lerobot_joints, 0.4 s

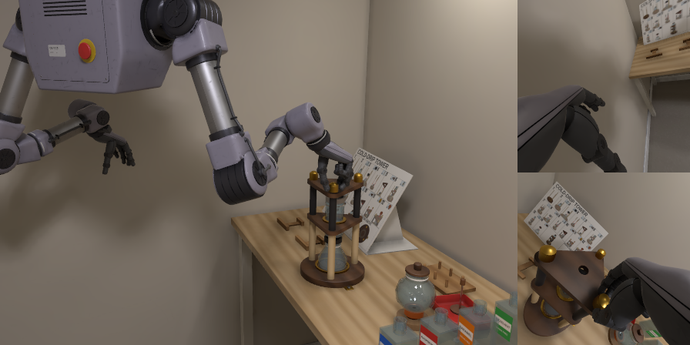R joints -11 22 118 -5 -78 45, 405 -415 302, -1 -1 -100, 81 -59 0, 26, tips 15 26 124, 22 67 125, 5 68 124, -12 42 57, -28 40 51. L joints -27 14 133 7 -68 10, 333 306 291, 0 -1 -100, -100 1 0, 96, tips 15 12 123, 26 -105 124, 5 -106 125, -16 -106 122, -40 -102 103. Torso joints 777. Base. Camera -827 -835 706, 85 45 -27, 47 -88 -1
{"right_j1.pos": -11.4, "right_j2.pos": 21.8, "right_j3.pos": 117.7, "right_j4.pos": -4.8, "right_j5.pos": -78.5, "right_j6.pos": 45.1, "right_grip.pos": 27, "right_thumb_x.pos": 14.8, "right_thumb_y.pos": 26.4, "right_thumb_z.pos": 124.1, "right_index_x.pos": 22.3, "right_index_y.pos": 67.1, "right_index_z.pos": 124.7, "right_middle_x.pos": 5.0, "right_middle_y.pos": 67.6, "right_middle_z.pos": 124.5, "right_ring_x.pos": -11.7, "right_ring_y.pos": 41.9, "right_ring_z.pos": 56.7, "right_little_x.pos": -27.7, "right_little_y.pos": 39.8, "right_little_z.pos": 51.2, "left_j1.pos": -26.9, "left_j2.pos": 14.5, "left_j3.pos": 132.8, "left_j4.pos": 7.4, "left_j5.pos": -68.1, "left_j6.pos": 10.4, "left_grip.pos": 100, "left_thumb_x.pos": 15.0, "left_thumb_y.pos": 12.0, "left_thumb_z.pos": 123.1, "left_index_x.pos": 25.9, "left_index_y.pos": -105.4, "left_index_z.pos": 124.4, "left_middle_x.pos": 5.0, "left_middle_y.pos": -106.2, "left_middle_z.pos": 125.3, "left_ring_x.pos": -16.1, "left_ring_y.pos": -106.3, "left_ring_z.pos": 121.7, "left_little_x.pos": -39.7, "left_little_y.pos": -102.0, "left_little_z.pos": 103.2, "t1.pos": 777.2, "forward.pos": 0.0, "left.pos": 0.0, "turn_left.pos": 0.0}

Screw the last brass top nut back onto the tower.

{"right_j1.pos": -21.3, "right_j2.pos": 51.4, "right_j3.pos": 117.9, "right_j4.pos": 42.8, "right_j5.pos": -50.6, "right_j6.pos": 6.9, "right_grip.pos": 30, "right_thumb_x.pos": 14.8, "right_thumb_y.pos": 24.8, "right_thumb_z.pos": 124.1, "right_index_x.pos": 22.3, "right_index_y.pos": 68.7, "right_index_z.pos": 124.7, "right_middle_x.pos": 5.0, "right_middle_y.pos": 67.9, "right_middle_z.pos": 124.4, "right_ring_x.pos": -11.6, "right_ring_y.pos": 40.2, "right_ring_z.pos": 62.7, "right_little_x.pos": -27.6, "right_little_y.pos": 38.7, "right_little_z.pos": 56.1, "left_j1.pos": -26.9, "left_j2.pos": 14.4, "left_j3.pos": 132.8, "left_j4.pos": 7.2, "left_j5.pos": -68.1, "left_j6.pos": 10.3, "left_grip.pos": 100, "left_thumb_x.pos": 15.0, "left_thumb_y.pos": 11.9, "left_thumb_z.pos": 123.1, "left_index_x.pos": 25.9, "left_index_y.pos": -105.4, "left_index_z.pos": 124.4, "left_middle_x.pos": 5.0, "left_middle_y.pos": -106.2, "left_middle_z.pos": 125.3, "left_ring_x.pos": -16.1, "left_ring_y.pos": -106.3, "left_ring_z.pos": 121.7, "left_little_x.pos": -39.7, "left_little_y.pos": -102.0, "left_little_z.pos": 103.2, "t1.pos": 777.2, "forward.pos": 0.0, "left.pos": 0.1, "turn_left.pos": 0.0}
